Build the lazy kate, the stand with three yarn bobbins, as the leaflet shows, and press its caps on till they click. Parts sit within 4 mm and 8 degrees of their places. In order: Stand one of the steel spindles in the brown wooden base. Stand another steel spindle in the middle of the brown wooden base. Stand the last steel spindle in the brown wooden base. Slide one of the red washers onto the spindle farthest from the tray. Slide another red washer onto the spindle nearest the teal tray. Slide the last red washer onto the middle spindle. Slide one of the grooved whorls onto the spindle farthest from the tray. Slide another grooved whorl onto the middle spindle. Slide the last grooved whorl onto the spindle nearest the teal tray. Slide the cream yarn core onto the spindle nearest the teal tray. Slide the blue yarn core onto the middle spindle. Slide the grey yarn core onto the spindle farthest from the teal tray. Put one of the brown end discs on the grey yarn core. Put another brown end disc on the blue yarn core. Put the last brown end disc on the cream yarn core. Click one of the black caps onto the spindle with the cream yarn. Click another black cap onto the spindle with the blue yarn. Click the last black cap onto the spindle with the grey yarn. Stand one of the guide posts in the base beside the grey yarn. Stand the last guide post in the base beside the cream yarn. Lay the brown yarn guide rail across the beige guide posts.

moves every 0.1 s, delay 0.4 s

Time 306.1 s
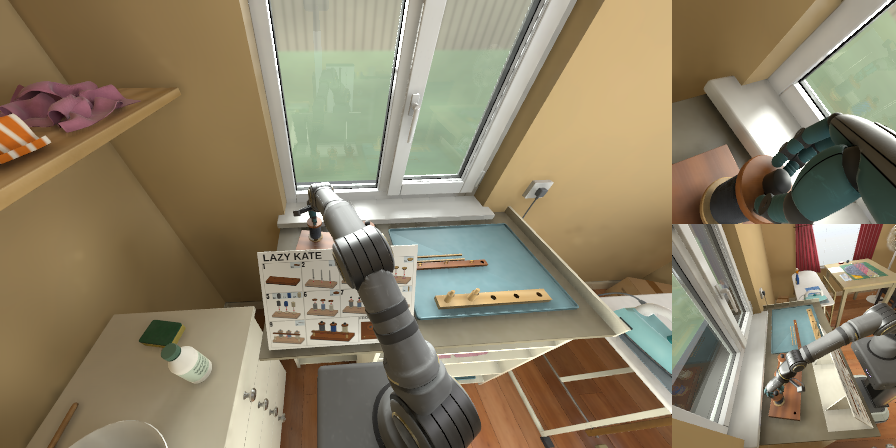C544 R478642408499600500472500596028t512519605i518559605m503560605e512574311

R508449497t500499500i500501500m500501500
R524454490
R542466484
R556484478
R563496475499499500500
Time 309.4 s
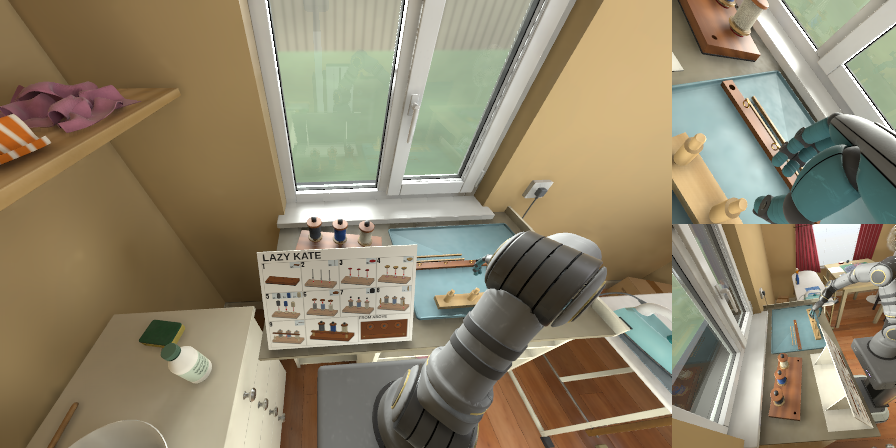C544 R609644345499600500467500594030t512518605i518560605m503561605e561557292

hold
R500500501500499500500
hold
R500503501
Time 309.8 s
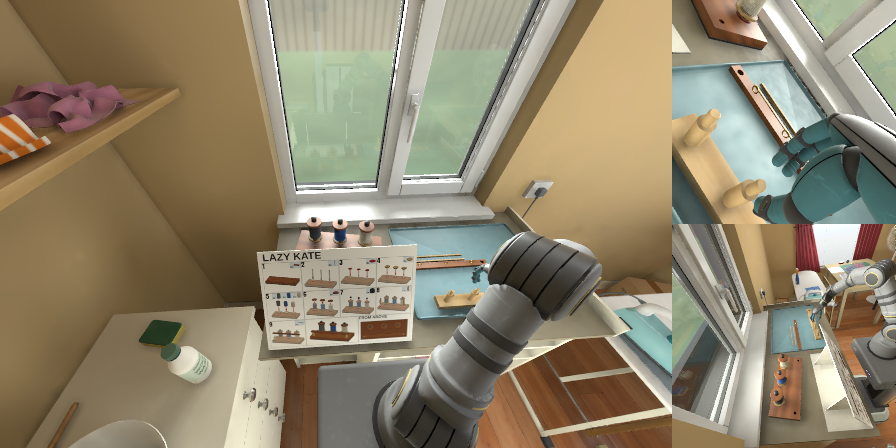C544 R611651344500600500467500594030t512518605i518560605m503561605e564559294

R499509501
R499517501
R499524501
R500527500
R500527500
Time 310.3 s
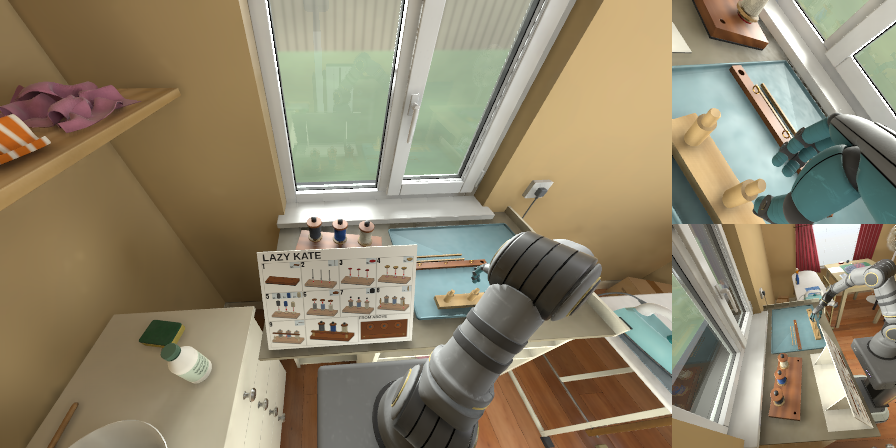C544 R611651344500600500466500594030t512518605i518560605m503561605e564559294

R500521501
hold
hold
R500501500
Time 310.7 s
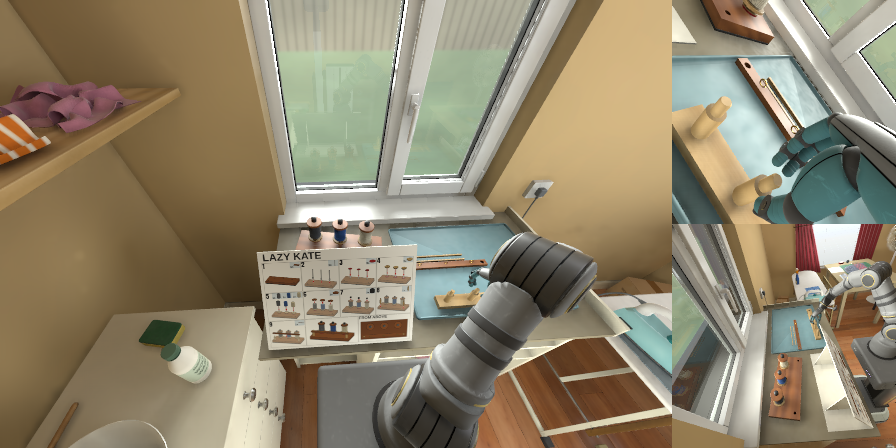C544 R610658344500600500466500594030t512518605i518560605m503561605e567562296

Rt501507500i500495500m500495500
hold
Ri500495500m500495500
Rt500505500i500495500m500495500
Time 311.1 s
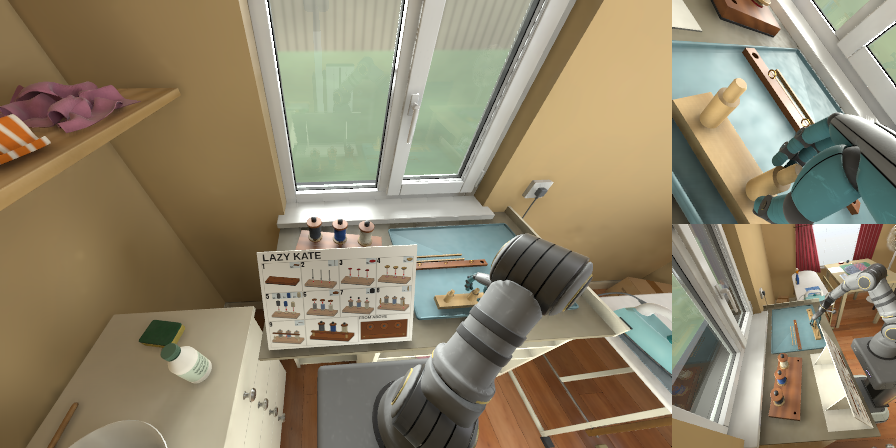C544 R610663344500600500466500594030t512518605i518560605m503561605e569564297

Rt500505500i500495500m500495500
Rt500505500i500494500m500495500
Rt500500499i500500499m500494500
Rt500505498i500497499m500499499
